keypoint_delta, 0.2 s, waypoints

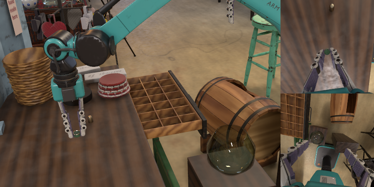R 357 402 1290, 0 100 0, 98 0 20, 116. L -232 553 876, 0 100 0, 98 1 20, 20. Camera 1285, -4 46 89, 100 9 0

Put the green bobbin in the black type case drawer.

R500500500500500499500501499 L549491547481500497521500505
